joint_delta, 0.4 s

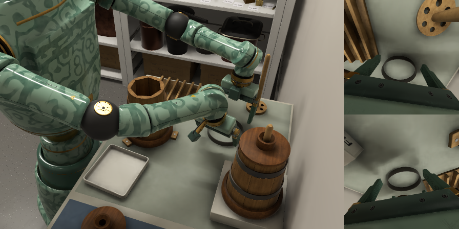R joints 80 1 -87 52 -115 73 -50, 576 67 36, 7 37 -93, -98 20 1, 110. L joints 67 19 -51 59 97 -115 -35, 596 180 36, -3 -14 -99, 98 -19 0, 109. Torso joints 321. Base. Camera 713 -644 796, -28 67 -69, 93 38 0

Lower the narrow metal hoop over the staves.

R475486498460503476480491 L486483499465458546457492 B500500500
